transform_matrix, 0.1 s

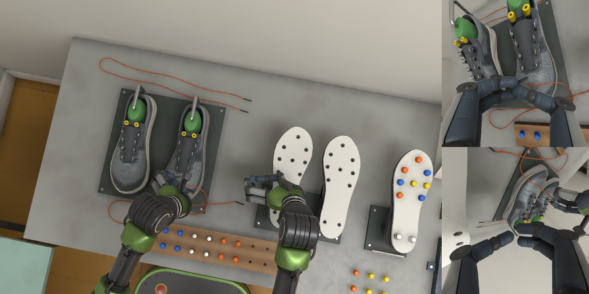R 587 -111 184, 30 71 -64, -55 67 49, 3, tips 0 -11 129, 12 10 130, -12 10 131. L 551 100 128, 50 26 -83, -21 -89 -41, 0, tips 0 4 128, 12 -5 131, -12 -4 130. Base. Camera 489 -66 1452, 13 4 -99, 19 -98 -1
right matrix: -0.777 -0.553 0.299 0.587 -0.205 0.672 0.711 -0.111 -0.595 0.491 -0.636 0.184; gripper: 0.003; thumb: 0.000 -0.011 0.129; index: 0.012 0.010 0.130; middle: -0.012 0.010 0.131
left matrix: 0.842 -0.210 0.497 0.551 -0.376 -0.889 0.261 0.100 0.387 -0.407 -0.827 0.128; gripper: 0.000; thumb: 0.000 0.004 0.128; index: 0.012 -0.005 0.131; middle: -0.012 -0.004 0.130
base: 0.000 0.000 0.000

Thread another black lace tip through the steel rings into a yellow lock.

right matrix: -0.792 -0.532 0.299 0.587 -0.188 0.679 0.710 -0.090 -0.580 0.506 -0.638 0.180; middle: -0.012 0.009 0.131
left matrix: 0.784 -0.386 0.486 0.563 -0.533 -0.820 0.210 0.125 0.317 -0.424 -0.848 0.111; thumb: 0.000 0.003 0.127; index: 0.012 -0.003 0.129; middle: -0.012 -0.002 0.129
